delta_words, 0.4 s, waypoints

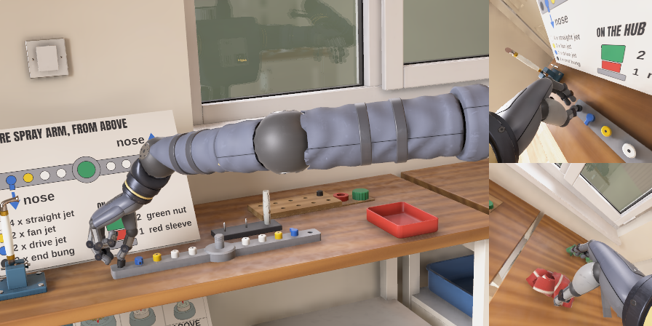R 666 262 1503, -1 100 0, -18 0 98, 96, tips 15 -12 123, 21 106 124, 4 106 125, -13 107 122, -28 104 102. L -268 472 1216, 0 100 1, 99 0 -13, 8, tips 18 -42 121, 23 -66 125, 6 -65 125, -10 -41 66, -21 -39 59. Base. Camera 1314, -1 24 97, 100 6 0

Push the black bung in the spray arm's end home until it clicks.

R left 6 down 1 away 2 tipaway 0 L left 10 up 10 away 1 tipnear 1 open 17t497518505i500500500m500501500r500500500l500500500 B500500500
